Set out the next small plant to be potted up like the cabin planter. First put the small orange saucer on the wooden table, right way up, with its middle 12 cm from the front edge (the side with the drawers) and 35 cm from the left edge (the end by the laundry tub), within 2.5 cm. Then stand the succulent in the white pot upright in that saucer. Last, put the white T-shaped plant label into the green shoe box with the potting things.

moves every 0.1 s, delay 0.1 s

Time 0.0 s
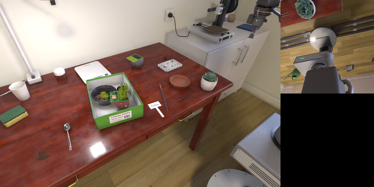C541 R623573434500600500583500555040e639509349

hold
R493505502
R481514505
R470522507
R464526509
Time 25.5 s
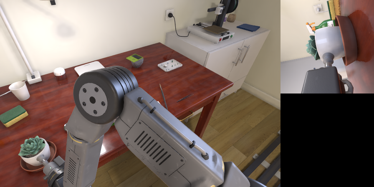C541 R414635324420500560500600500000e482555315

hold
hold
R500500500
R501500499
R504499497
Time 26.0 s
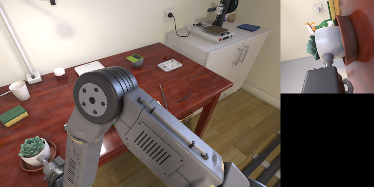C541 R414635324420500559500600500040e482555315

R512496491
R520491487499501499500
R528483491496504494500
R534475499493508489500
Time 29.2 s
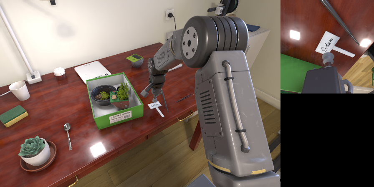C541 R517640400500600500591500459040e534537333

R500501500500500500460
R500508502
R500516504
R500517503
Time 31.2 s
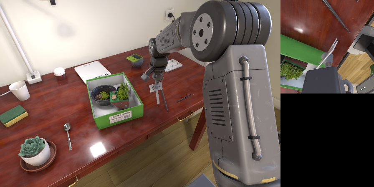C541 R517619401500600500591500459000e536529326

hold
hold
hold
hold
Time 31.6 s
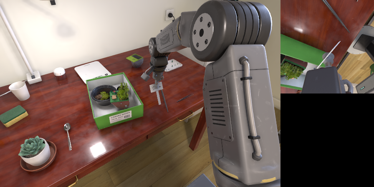C541 R517619401500600500591500459000e536529326

hold
hold
R493490498500492500500
R486480495500485500500
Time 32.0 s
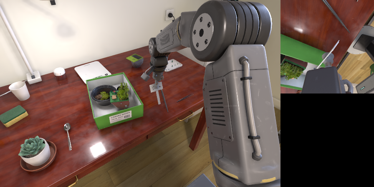C541 R517619401500600500592500460000e536529326

R482477492500482500500
R481479492500481500500
R479481492500481500500
R477483492500482500500
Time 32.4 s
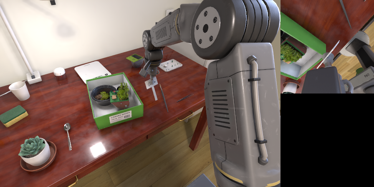C541 R509609398500600500599500487000e535525321

R475487491500482500500
R474491490500482500500
R473494489500482500500
R474497490500482500500
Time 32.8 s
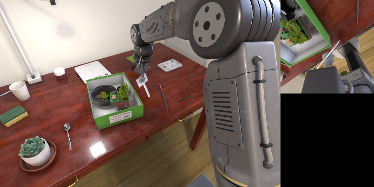C541 R498604393500600500599500515000e532524319

R473499490500482500500
R473501489500482500500
R473502489500481500500
R472503489500481500500
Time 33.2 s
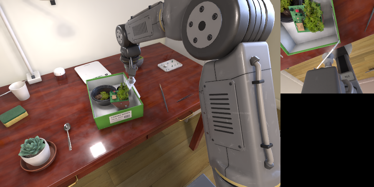C541 R486604389500600500591500541000e529524319

R472504490499482500500
R473506490500482500500
R474507490500482500500
R477506490500484500500
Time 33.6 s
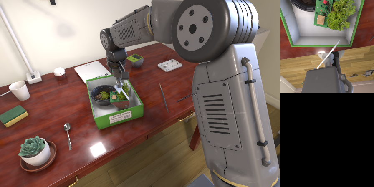C541 R474606384500600500576500565000e525526320

R486504495500491501500
hold
R500500500500500500500
hold
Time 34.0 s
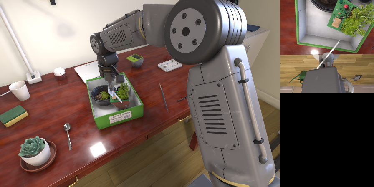C541 R469607382500600500568500574000e524527321

R499502499500499500500
R495512498500497500500
R490523496500494500500
R487530495500493500500
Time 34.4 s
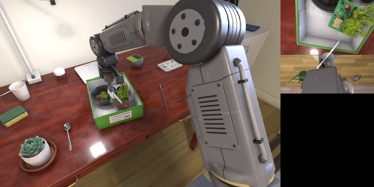C541 R468611381500600500565500576000e522529322

R488533494500494500500e493513512
R490532495500496500500
R492527497
R491520498
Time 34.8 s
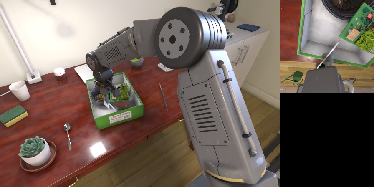C541 R463625379500600500559500581000e519534327

R489516498
R488515497
R490516498
R495520499
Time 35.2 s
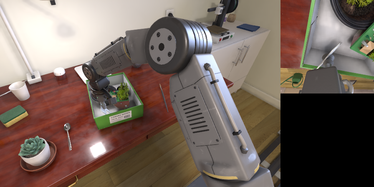C541 R458632378500600500559500581000e515538329

R499524500
R503526501
R504524501
R504520500
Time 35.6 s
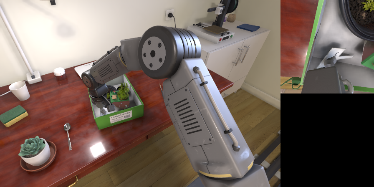C541 R457641378500600500559500581000e512543331

R504517500
R502514500
R501512500
hold
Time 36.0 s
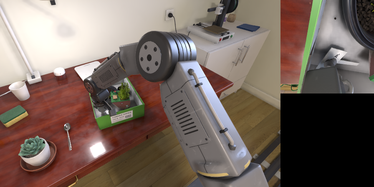C541 R458645378501600501559499581000e511544332

hold
hold
hold
R502508500499500500540
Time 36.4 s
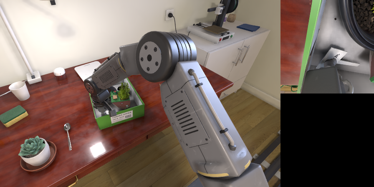C541 R458646378500600501559499581000e512544332

hold
hold
hold
R501509499498500501500
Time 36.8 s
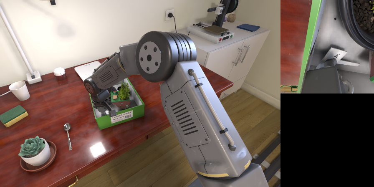C541 R458646378500600502559498581040e511544332

hold
R501508500
R502506500
R502501500
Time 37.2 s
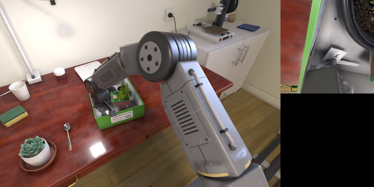C541 R458646378500600501559499581040e512544332

R501491500
R501477499
R500465499
R500459499
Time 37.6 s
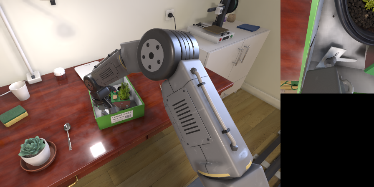C541 R458639378501600500559499580040e514540330

R501455499
R502453497
R503454496
R504458495
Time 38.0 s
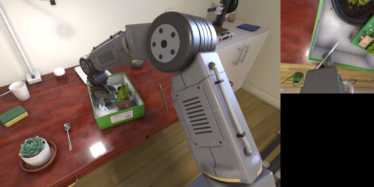C541 R459619377500600500559500581040e518531323

R504465495e510487489
R503476495e508492493
R501490497
R500498500
